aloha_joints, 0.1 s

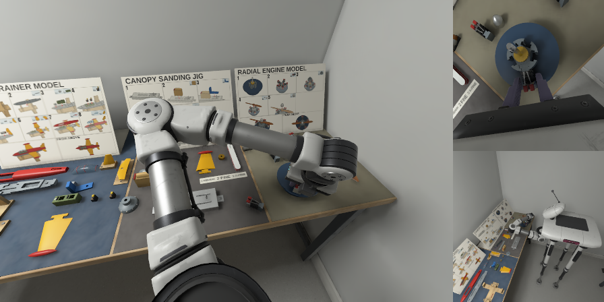R joints -17 107 80 136 95 87 -84, 511 -297 65, 37 -17 -91, -59 -80 -9, 30. Torso joints 502. Base. Head -11 43. Camera 251 -16 497, 72 -15 -68, -20 -98 0
[-0.303, 1.864, 1.393, 2.381, 1.660, 1.524, -1.463, 0.28, 0.502, 0.000, 0.000, 0.000, -0.200, 0.749]

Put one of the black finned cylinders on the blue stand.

[-0.302, 1.863, 1.394, 2.380, 1.660, 1.524, -1.462, 0.36, 0.502, 0.000, 0.000, 0.000, -0.199, 0.749]
